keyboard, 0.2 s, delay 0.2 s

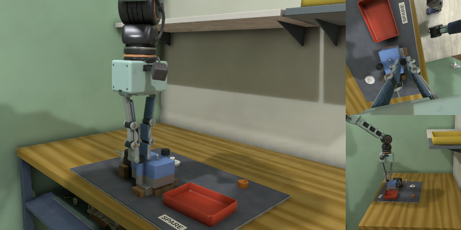R -62 192 600, 1 100 0, -70 1 -71, 17. Base. Camera 288, 1 19 98, 100 -3 0

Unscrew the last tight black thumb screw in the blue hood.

> d1 w1 q24 x6
